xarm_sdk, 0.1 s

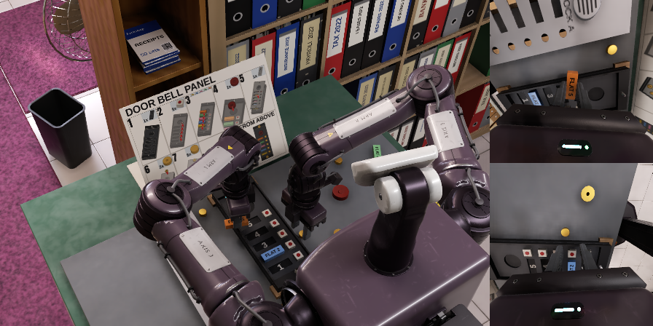R 401 -108 80, 0 0 -100, -100 -8 0, 33. L 510 13 83, 0 0 -100, 94 -33 0, 19. Base. Camera -306 503 1441, 54 -34 -77, -54 -84 0
right.set_servo_cartesian([401.4, -107.8, 80.3, -179.8, -0.1, -85.4])
right.set_gripper_position(253)
left.set_servo_cartesian([510.1, 12.7, 83.1, -179.8, 0.2, 70.6])
left.set_gripper_position(145)
base.move(0.0, 0.0, 0.0)

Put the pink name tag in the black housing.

right.set_servo_cartesian([401.2, -165.8, 80.4, -179.9, 0.0, -80.9])
left.set_servo_cartesian([512.6, -20.8, 76.4, -180.4, 0.0, 83.6])
left.set_gripper_position(0)
